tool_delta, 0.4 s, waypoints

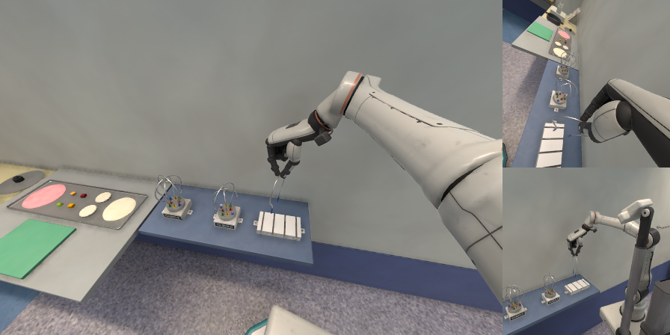R 97 370 431, 1 100 -1, -81 1 59, 0, tips 21 55 176, 23 75 178, 9 64 90, -14 59 80, -31 59 73. Base. Camera 691, 0 63 78, 100 0 0

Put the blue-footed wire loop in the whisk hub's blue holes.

R507514443499499534500t501510497i501491497m500500500r500502499l501499500 B500500500
